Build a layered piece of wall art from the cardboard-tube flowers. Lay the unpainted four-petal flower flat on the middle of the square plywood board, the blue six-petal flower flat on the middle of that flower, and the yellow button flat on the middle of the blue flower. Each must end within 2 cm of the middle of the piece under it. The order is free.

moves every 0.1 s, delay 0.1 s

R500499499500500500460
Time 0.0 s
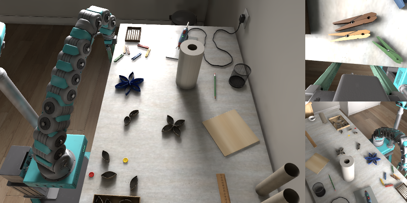C554 R444726501500600500495500400080e421660446

R499495496500500499460
R497490491500499499460
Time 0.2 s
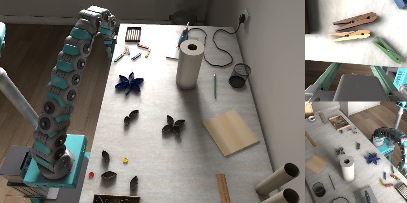C554 R444725501500600500495500400080e420659445

R494481482501498498500
R492473473501498496466
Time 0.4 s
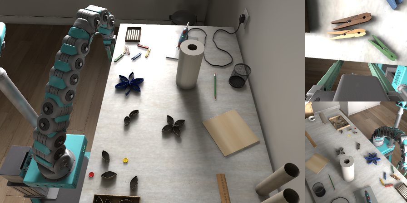C554 R444723499501600500496500400068e420658444

R490466465501498495500
R489464463501497495500
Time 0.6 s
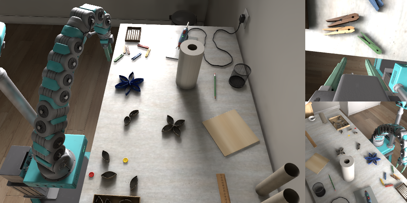C554 R441715490506600502498502400045e413647433

R492464460501496494500
R496466458501496494500
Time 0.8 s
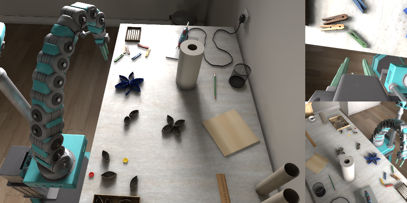C554 R439707481510599503501503400038e407640424

R503472455500496494500
R512478453500495493500
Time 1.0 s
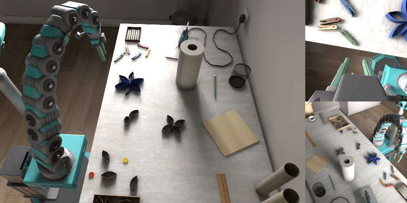C554 R439702474514599504504504400038e405637419

R520485453501495492500
R527492454501495492500
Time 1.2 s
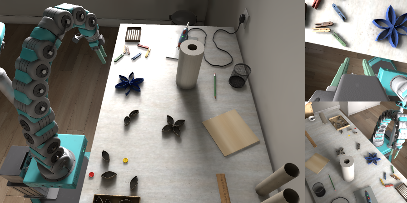C554 R443698464519598506508504400038e401633409

R530496454501495492500
R532497455501495492500e500494460
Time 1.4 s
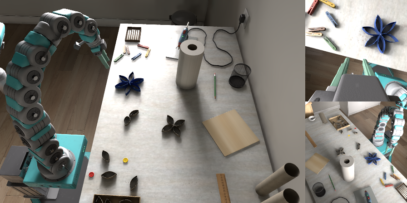C554 R451697451526596508513505401038e398630395

R532498455501495491500e502496460
R532497455501495491500
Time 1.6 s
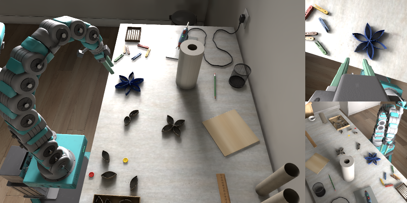C554 R456696444530595510516505401038e399629391

R532498455501495491500
R532498455502495491500
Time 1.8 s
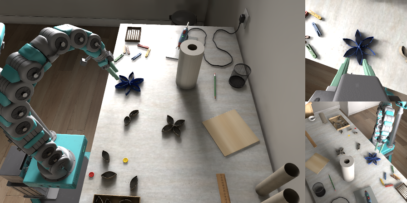C554 R463696434536593512520505402038e399628381

R531499455502495491500
R531497454501496491500
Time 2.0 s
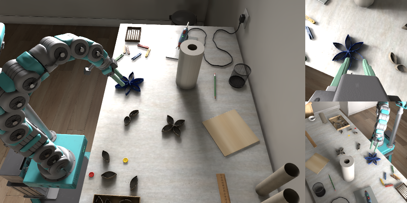C554 R472696422542589516526505404038e399629367

R531498454501496492500
R532498455502495492500
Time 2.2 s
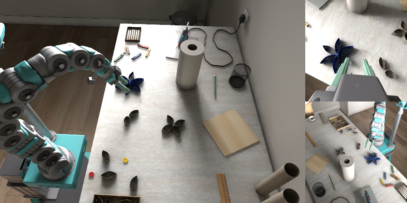C554 R479696412547586519530505405038e400630358

R531499454501495492500
R531498454501496492500
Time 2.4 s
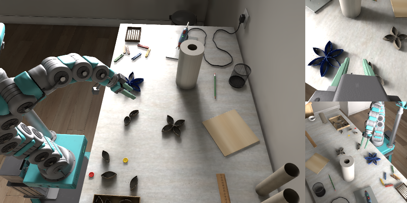C554 R485695402551583522534504406038e402632349

R531499454501497492500e509514459
R532499454501497492500e511516459
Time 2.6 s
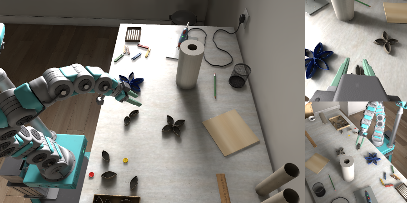C554 R490695395554581524536503407038e403633345

R531501455501496493500e511518462
R530505455501497494500
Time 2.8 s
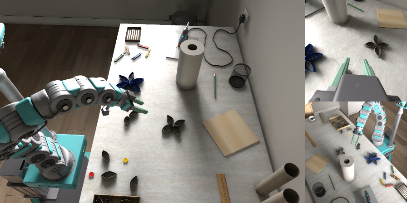C554 R499696383558577527540502409038e407639331

R527511460501498495500
R522517468501498495500
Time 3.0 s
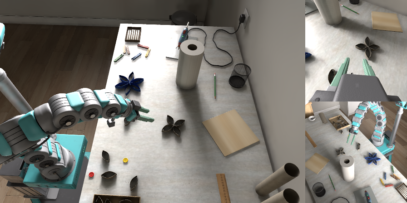C554 R504697376560575529542501409038e408641327

R515519477
R508517487500500499500
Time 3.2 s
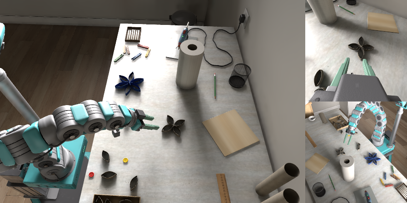C554 R508701370562572531544501410038e410646321

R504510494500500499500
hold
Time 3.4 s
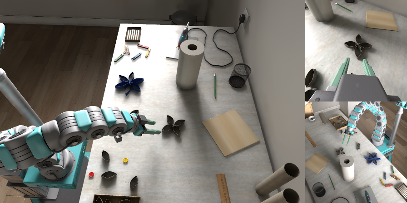C554 R509704368562572531544500410038e411649319

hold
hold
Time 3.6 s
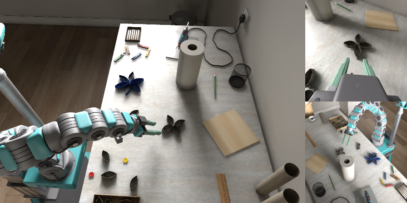C554 R510705367563572531544500410038e411650319

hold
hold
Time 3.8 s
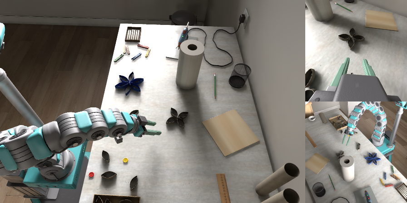C554 R510705367563572530544500410038e411649319

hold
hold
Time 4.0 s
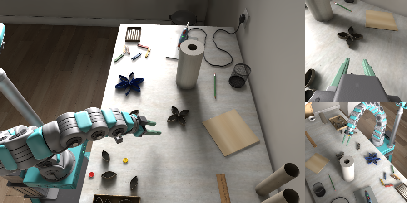C554 R510705367563572530544500410038e411649319

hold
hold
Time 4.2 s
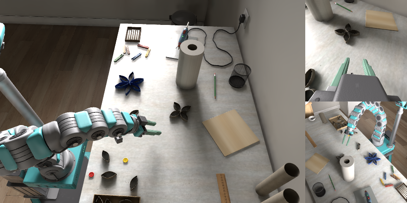C554 R510705367563572530544500410038e411649319

R504498506
R510498515500499500500
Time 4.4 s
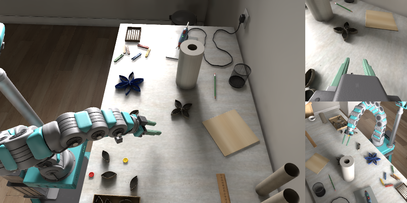C554 R510704368563572530544500410038e412649320

R517499527500498500500
R522500535500498500500
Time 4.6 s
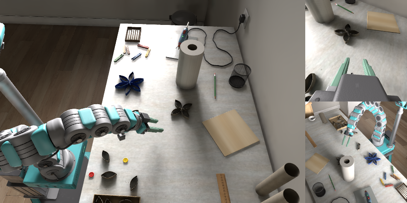C554 R513704372562572531545500410038e414648321

R523504536500498500500
R520509532
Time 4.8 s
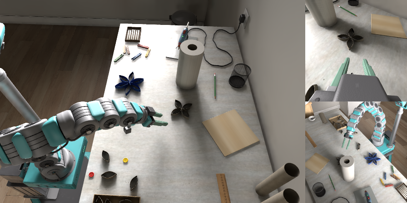C554 R519705382561573532546500411038e424647330

R514507523500499499500
R509504514
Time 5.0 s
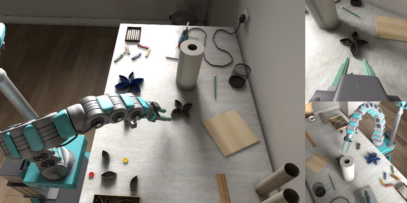C554 R522707387561573532547500412038e426647333

R504502506501499499500
hold
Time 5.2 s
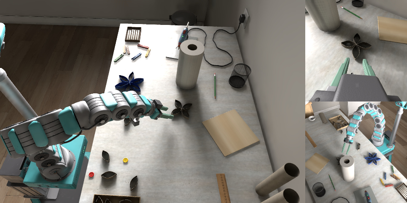C554 R524708389561572533547500412038e429647336

hold
hold
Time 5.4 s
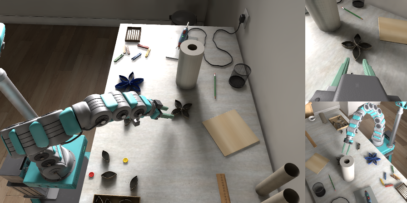C554 R524708390561572533548500412038e429647336

hold
hold
R499499499
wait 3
R500499500
hold
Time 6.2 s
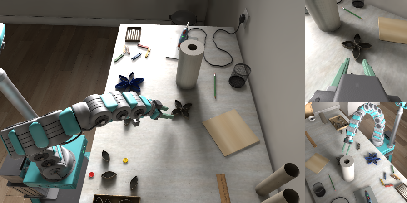C554 R524708389561572533548500412038e429647336

hold
hold
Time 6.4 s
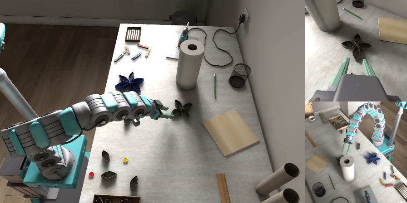C554 R524708390561572533548500412038e429647336

R499504500
R500508500
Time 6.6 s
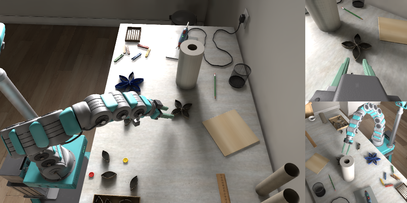C554 R524708390561572533548500412038e429647336

R502509500
R504507502
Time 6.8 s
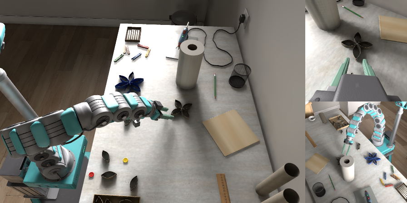C554 R525711390561572533548500412038e430648336

R509504505
R514500507
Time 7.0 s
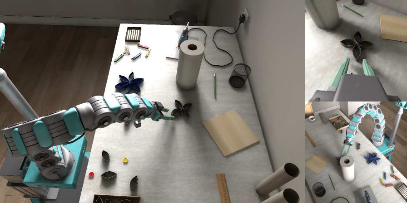C554 R526713391561572533548500412038e432649337

R514499507
R512500507
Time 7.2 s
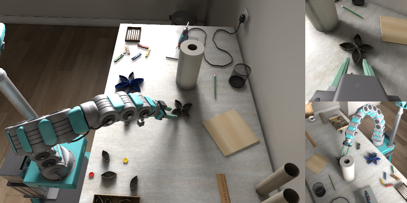C554 R529712392561572533548500412038e434649338

R508500505
R504499502
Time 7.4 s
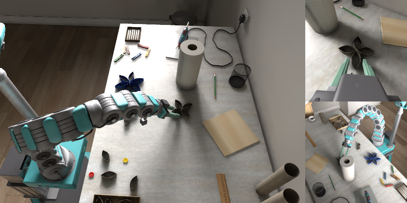C554 R532713394561572533548500412038e437650341

R501498500
hold
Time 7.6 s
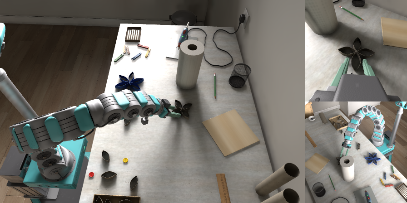C554 R532713394561572533548500412038e438650341

hold
R500498499500500500497
R500498499500500500496
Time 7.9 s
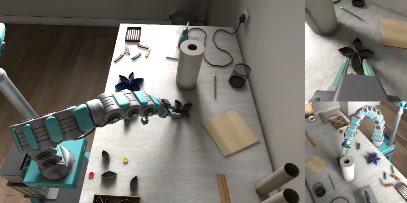C554 R533713394561572533548500412038e438650341

hold
hold
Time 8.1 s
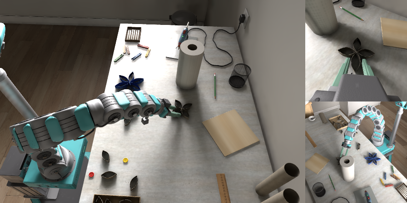C554 R533713394561572533548500412034e438650341

R499499499500500500497
hold
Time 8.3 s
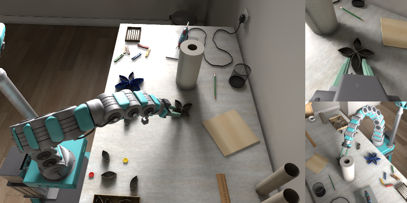C554 R533713394561572533548500412031e438650341

R499499500500500500497
hold
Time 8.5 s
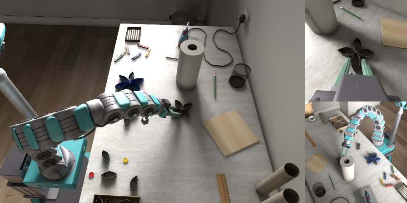C554 R533713394561572533548500412028e438650341

R499499499500500500497
hold
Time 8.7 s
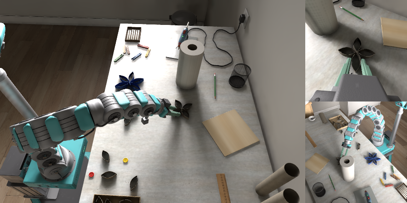C554 R533713394561572533548500412028e438650341

hold
R499499499500500499496
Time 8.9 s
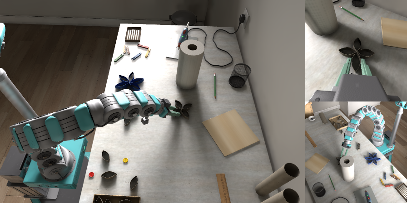C554 R533713394561572533548500412027e438650341

R498496499500500499509
R497490498
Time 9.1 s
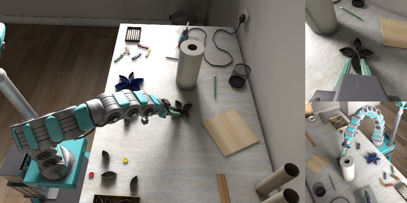C554 R532712394561572533548500412026e437649341

R499480495501501500497e498496496
R504471490501503500496e499494497
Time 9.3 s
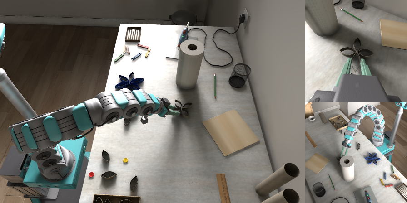C554 R532710394561572533548500412025e437649341

R516473485500505500509
R531483481499509500500
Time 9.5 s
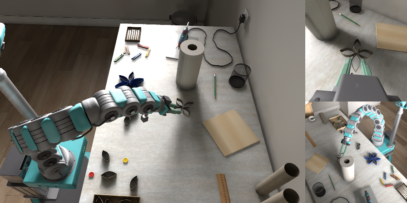C554 R534703391562572532545501411026e436648340

R542492479499511500500
R547496478500513499500
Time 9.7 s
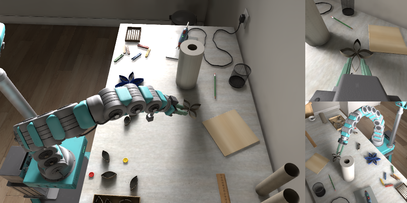C554 R542700387563572527539501408025e440647342

R547499477500514499497
R546499478499514499509
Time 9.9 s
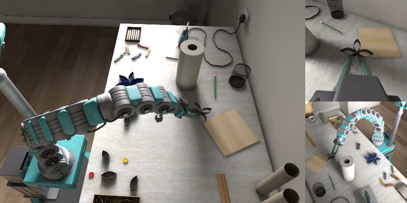C554 R552700382565573522530501405025e447648347

R545500479499513498500
R543501480499512498500
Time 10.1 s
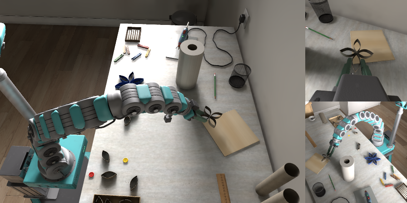C554 R563700378567573515521501402025e454650352

R539503481500510499500
R533508485500508499500
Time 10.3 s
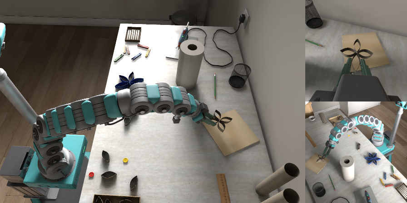C554 R574701373568573509512501401025e465657361

R525511487499506498500e523523517
R515511491499504499500
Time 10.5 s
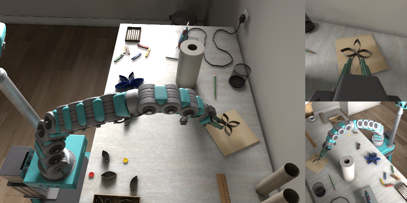C554 R578703371568573506508501400025e468659363

R507509496
R503503498
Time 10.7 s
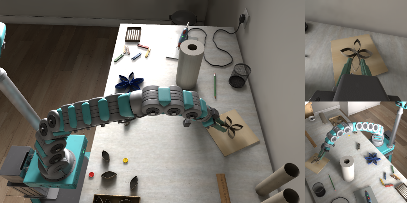C554 R581706369569573504505500400025e472663365

R500500499500500499500
hold
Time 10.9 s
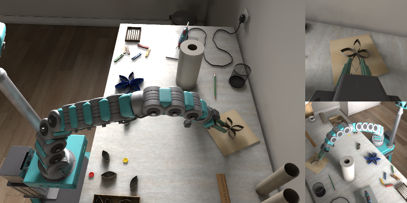C554 R582706369569572504505500400025e472664365

hold
R502503500500500499500
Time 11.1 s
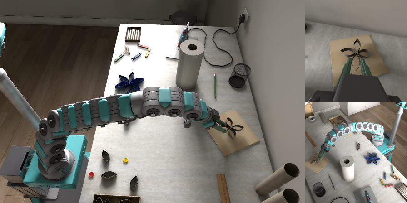C554 R582706369569572504505500400025e472664365

R504507500500500498500
R503510499500500497500
